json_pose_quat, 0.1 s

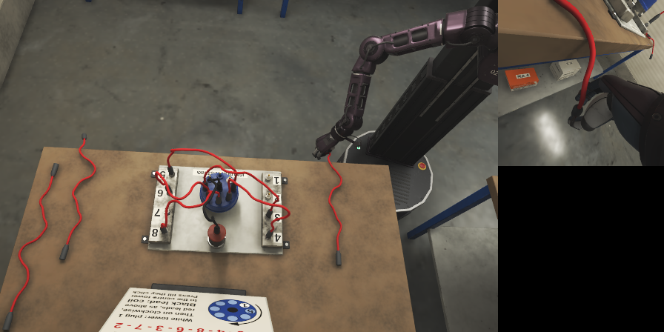R 331 -452 740, -8 8 -99, 66 -74 -12, 30, tips 13 18 104, 20 61 106, 5 60 106, -8 33 55, -18 33 50. Base. Camera 1138 -653 2069, -44 -5 -90, -28 96 8
{"arm": {"position": [0.331, -0.452, 0.740], "rotation": [0.054, -0.933, -0.354, 0.022], "gripper": 0.030, "thumb": [0.013, 0.018, 0.104], "index": [0.020, 0.061, 0.106], "middle": [0.005, 0.060, 0.106], "ring": [-0.008, 0.033, 0.055], "little": [-0.018, 0.033, 0.050]}, "base": [0.000, 0.000, 0.000]}

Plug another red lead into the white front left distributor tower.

{"arm": {"position": [0.332, -0.452, 0.740], "gripper": 0.011, "thumb": [0.014, 0.033, 0.104], "index": [0.019, 0.053, 0.107], "middle": [0.003, 0.051, 0.107], "ring": [-0.008, 0.034, 0.055], "little": [-0.017, 0.033, 0.050]}}
